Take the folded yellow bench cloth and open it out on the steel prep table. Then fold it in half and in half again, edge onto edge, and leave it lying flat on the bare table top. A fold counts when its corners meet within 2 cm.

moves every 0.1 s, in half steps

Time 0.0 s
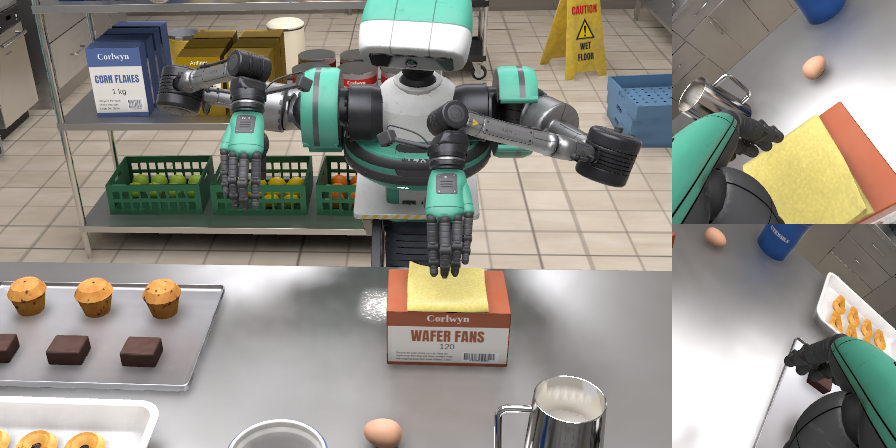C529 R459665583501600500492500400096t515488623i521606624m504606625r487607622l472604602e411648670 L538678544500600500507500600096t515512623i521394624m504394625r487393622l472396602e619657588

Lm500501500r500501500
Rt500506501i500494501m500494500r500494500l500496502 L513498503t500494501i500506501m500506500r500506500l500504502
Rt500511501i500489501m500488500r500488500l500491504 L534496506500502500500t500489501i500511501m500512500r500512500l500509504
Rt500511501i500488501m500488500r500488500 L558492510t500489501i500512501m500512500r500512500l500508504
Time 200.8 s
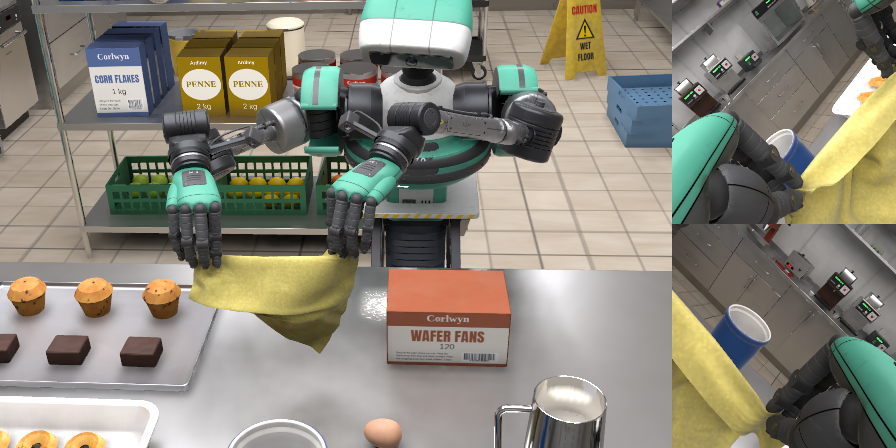C529 R450654505508593463519462409000t514537625i520550626m504549625r487547622l472549609e431663614 L499650502478593470555537575000t515462625i522449626m504449625r488453622l472451609e582644587

hold
hold
hold
R500514510504502501500 L501514512501500498500
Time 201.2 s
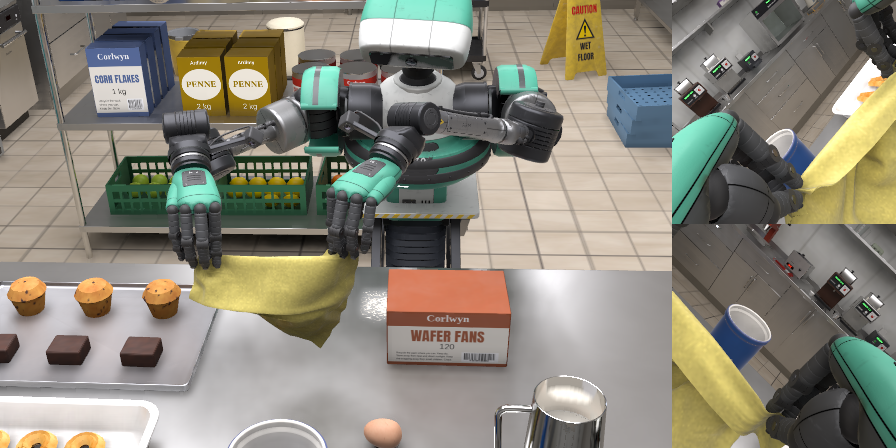C529 R450654505508593463519462409000t514537625i520550626m504549625r487547622l472549609e431663614 L499650502478593470555537575000t515462625i522449626m504449625r488453622l472451609e582644587

R503530522508502500500 L500532525505498495500e524506496
R502548534511500501500e474516529 L501550537507498494500e532510494
R502560543511500501500 L499560546509496494500e531516492
R504560549511500503500 L498562552511496493500m501504499e530516495
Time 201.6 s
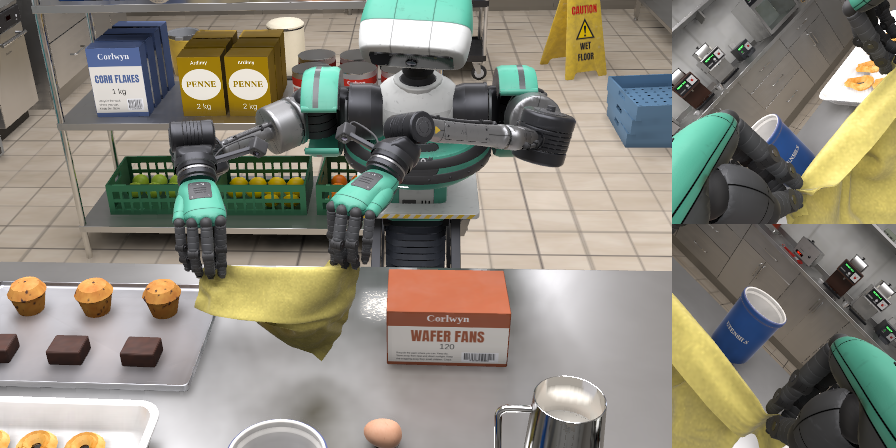C529 R451664511506595469519469407000t514537625i520550626m504549625r487547622l472549609e426666620 L499659509482595474555532577000t515462625i522449626m504449625r488453622l472451609e589646586

R504564550515498502500 L499564554513496493500e526518496
R504562550515498502500 L500564551513496493500e522516497
R506560548513498503500 L500564551512496491500t501484495i498509497m500503498
R504558549513498503500 L499562554512496491500
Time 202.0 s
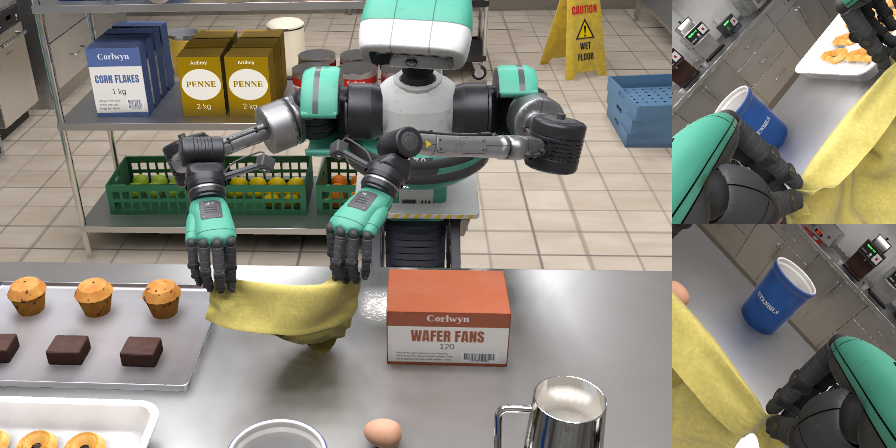C529 R452677522504598479520478405000t514537625i520550626m504549625r487547622l472549609e421670628 L499673520488597481554522581000t515462625i522449626m504450626r488453622l472451609e593649585

R504560550513498501500 L501564553513496493500
R505560552513498501500 L501562553511496493500
R505560552515498502500 L501562553511496493500
R505554554516496504500 L500558558513496493500e504510499
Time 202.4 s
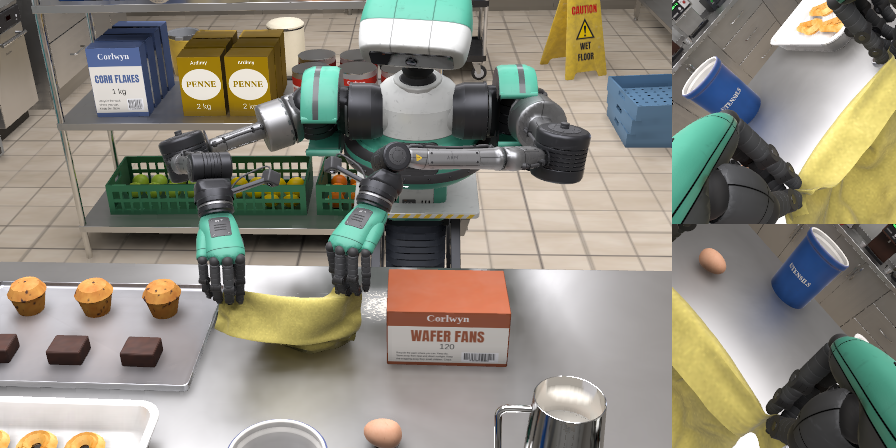C529 R452691534502599488522488403000t514537625i520550626m504549625r487547622l472549609e417672637 L499687532493599489552513585000t514462625i520448626m504450625r488453622l472451609e596654585

R504548559517496504500 L501552562514496490500e502506500
R506540565522498505500 L502544567514498490500e502506500
R507534570526498506500 L504538573514500490500e502508500
R507522572529496507500 L506530575516500490500e500502500
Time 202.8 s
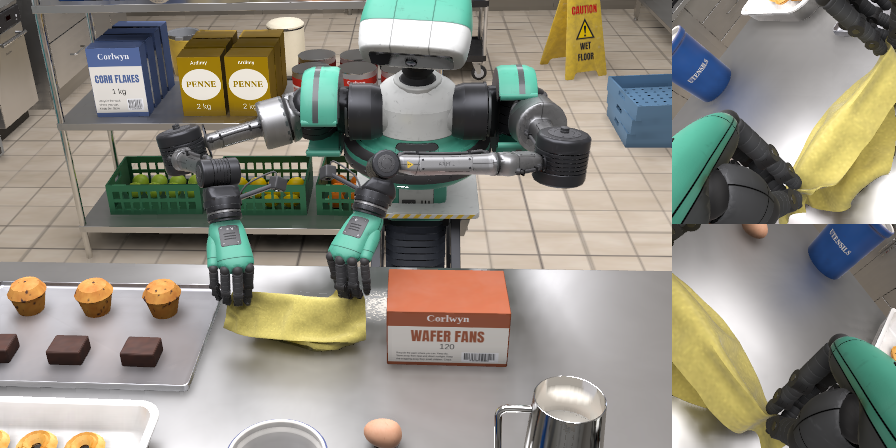C529 R454700548499600503524503403000t514537625i520550626m504549625r487547622l472549609e414671644 L499697547499600498551502586000t514462625i520448626m504450625r488453622l472451609e597655584

R507516570531496507500 L506526575517500492500
R504512559524498506500 L505520561513500493500
R504510540517498504500 L502516543509500494500
R503524514513498503500 L498520519505500497500
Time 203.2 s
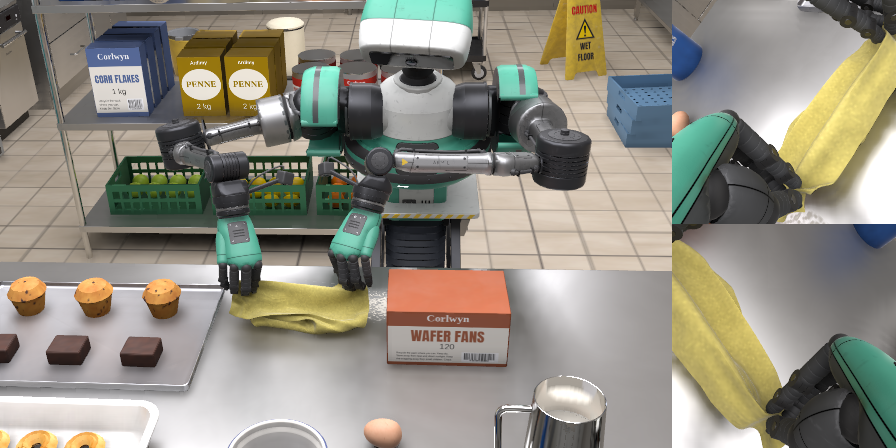C529 R455703561494598520526521406000t514537625i520550626m504549625r487547622l472549609e413670647 L501702560505600507550491586000t514462625i520448626m504450625r488453622l472451609e596656584

R501538487 L498526500
R501542471498500499500 L499528486
R503536468491500496500 L500524482498500500500
R502526475483500496500 L499518486495500503500
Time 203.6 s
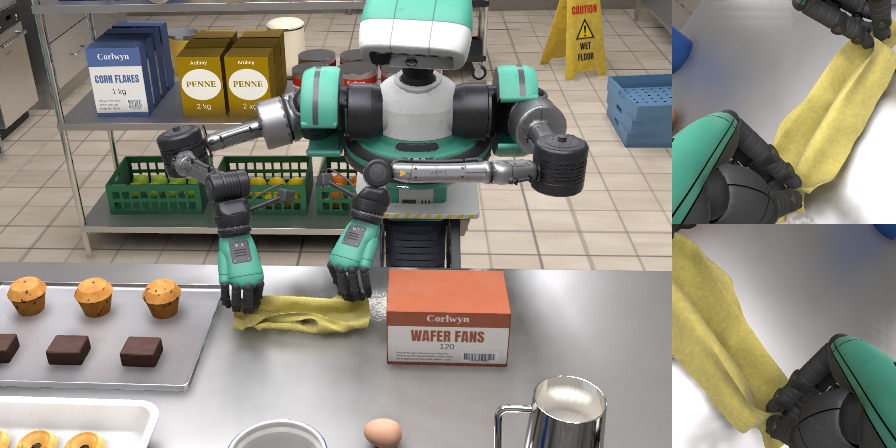C529 R455711556495598520526521406000t514537625i520550626m504549625r487547622l472549609e414673644 L500708558505600508550490586000t514462625i520448626m504450625r488453622l472451609e596659584

R501518485478500495500 L500514492495500503500
R498512499478500493500 L500508502497500503500
R498508509482500494500 L500504508497500503500
R500504508489500497500 L501502506
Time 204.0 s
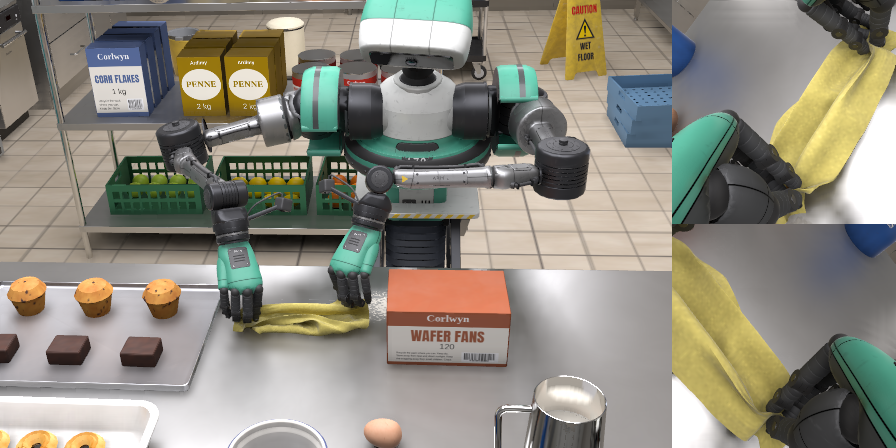C529 R455714554498600506527506404000t514537625i520550626m504549625r487547622l472549609e412671651 L500710558503600505550494586000t514462625i520448626m504450625r488453622l472451609e597660584

R501502504
hold
hold
hold
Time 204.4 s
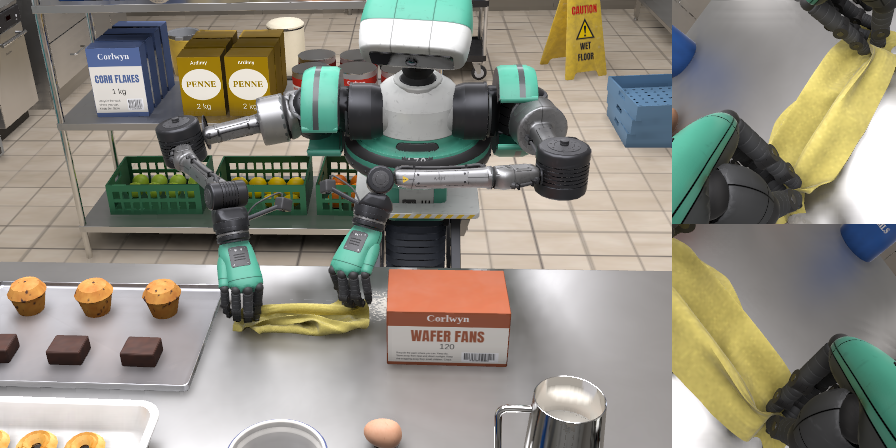C529 R455715555499600504527504404000t514537625i520550626m504549625r487547622l472549609e412671652 L500710558503600505550495586000t514462625i520448626m504450625r488453622l472451609e597661584

hold
R499504502491494496500
R499506504482488494500
R499506504482488494500
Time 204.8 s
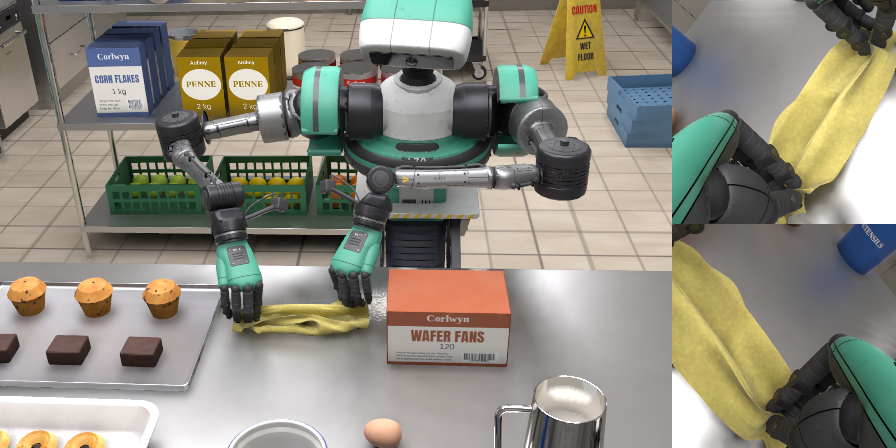C529 R455715555501600496532495405000t514537625i520550626m504549625r487547622l472549609e411669655 L500710558503600505550495586000t514462625i520448626m504450625r488453622l472451609e597661584

R499506504488490495500
R499506502495494497500
R500504500
hold
hold
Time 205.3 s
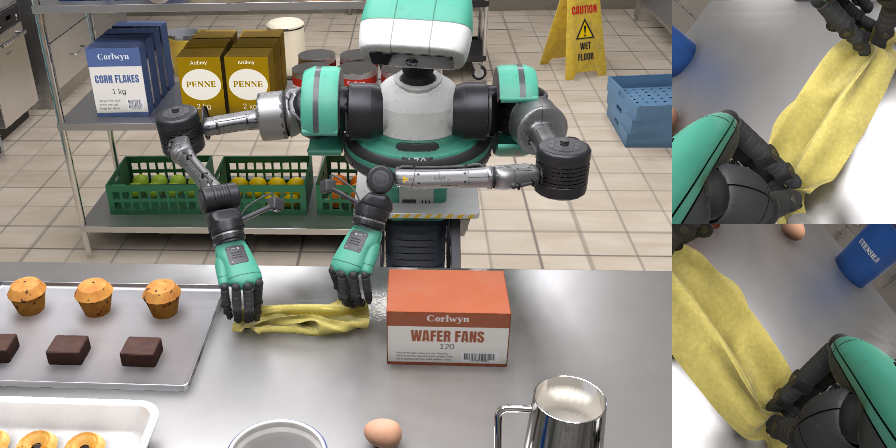C529 R455715555503600492535491407000t514537625i520550626m504549625r487547622l472549609e411667658 L500710558503600505550495586000t514462625i520448626m504450625r488453622l472451609e597661584

R499504504
R498504507t502507498i500497499m500503500r500506501l499506501
R498504507t501495499i501510500m500513500r500514501l498514501
R498504507t501487500i500516500m500520500r499521500l499521501
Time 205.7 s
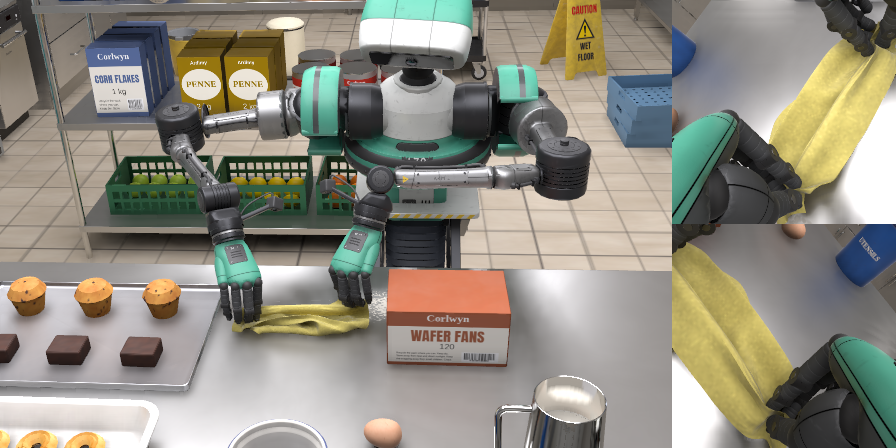C529 R454715556503600492535491407003t515537624i521554626m504556625r487556623l471557610e410666659 L500710558503600505550495586000t514462625i520448626m504450625r488453622l472451609e597661584

R498502509502500501500t501485500i500519500m500517500r500517499l501517499
R498500509t500486500i500519498m500511500r501511499
R498500507t500490500i500513498r501505500l501505499
R498502507502500500500i500506499
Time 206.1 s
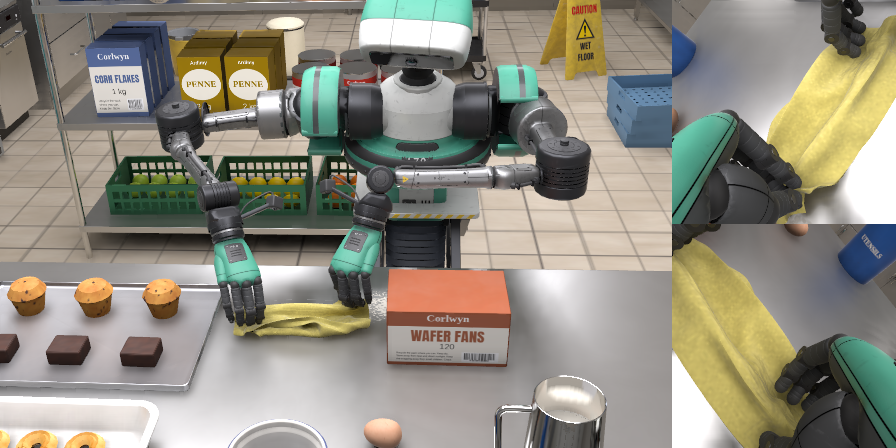C529 R454715558502600493535493407036t515522624i521574624m504570625r487570622l472572609e410665660 L500710558503600505550495586000t514462625i520448626m504450625r488453622l472451609e597661584

R498502507t500496500i500498501r500501500
R496500507502500501500t500501500i500503501r500499500l500499500
R496500507t501507500i500500501m500499500
R498498507t501512499i500499500m500497500
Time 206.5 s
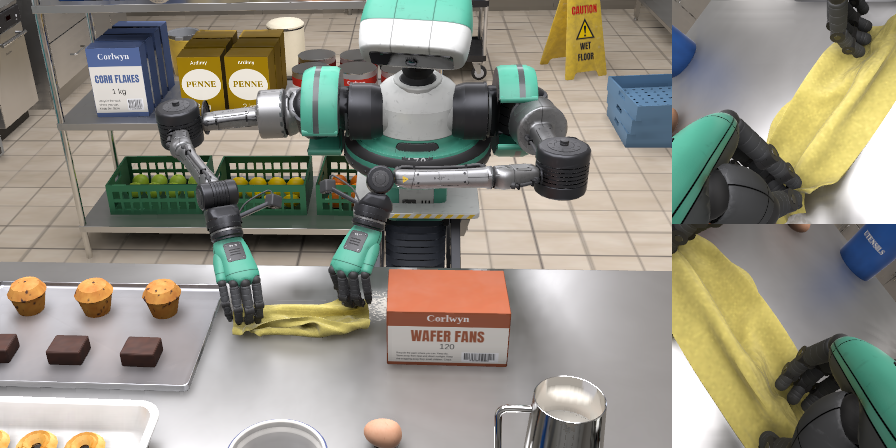C529 R453716559502600495535494406034t515524624i521576625m504570625r487570622l472571609e410664661 L500710558503600505550495586000t514462625i520448626m504450625r488453622l472451609e597661584

R499492504502496500500t501513498i500496500m500497499r500499500
R500482502502490500500t500510498i500495499m500497499r500498500l500498500
R500472500500482500500t500505499m500497499r500497500l500497500
R500470500500474502500t499489502i500498500m500503501r500502500l500502500
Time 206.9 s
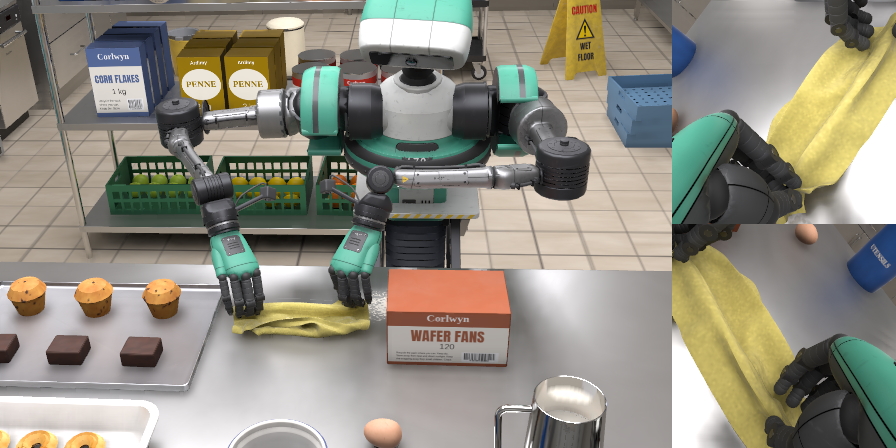C529 R453711560502600495544495410018t516535622i521571624m504566624r487567622l472569609e410664661 L500710558503600505550495586000t514462625i520448626m504450625r488453622l472451609e597661584

R500480500502480501500
Ri500500501
R500498500
R500498500t500499500
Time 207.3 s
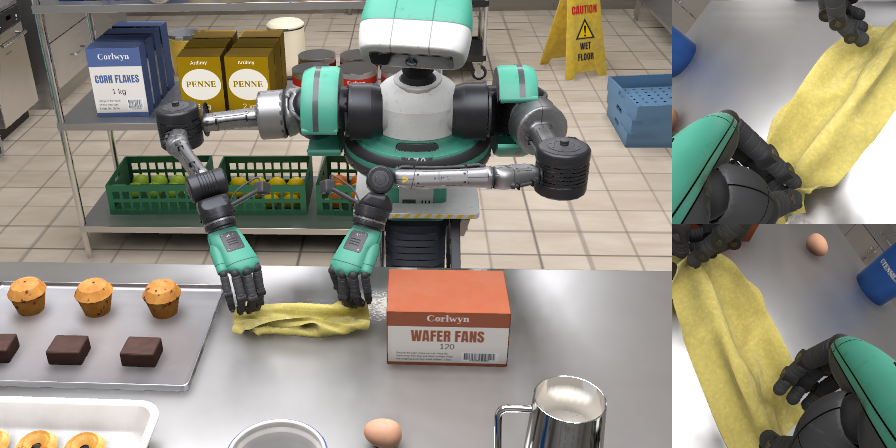C529 R453710560502600497550496413032t515523624i521571625m504570625r487571622l472573609e410665660 L500710558503600505550495586000t514462625i520448626m504450625r488453622l472451609e597661584

R500500502500498500500t500503500i500498500m500497500r500497500l500497500
R502506508498486500500m500499500
R501510514497472503500t501508498i500496499m500498499
R500514518497464503500t500501500i500499500m500499500
